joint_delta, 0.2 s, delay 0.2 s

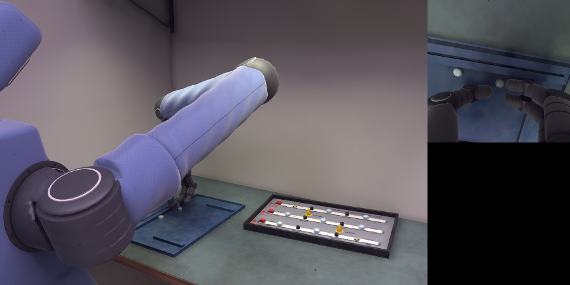R joints 108 13 -113 90 -72 17 168, 803 37 26, 0 -1 -100, 100 -2 0, 23, tips 0 -24 159, 15 22 160, -15 22 160. Torso joints 540. Base. Camera -411 -719 635, 86 44 -26, 44 -90 -3

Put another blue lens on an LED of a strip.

R494500498497502495498499t500500500i500500500m500500500 B500500500
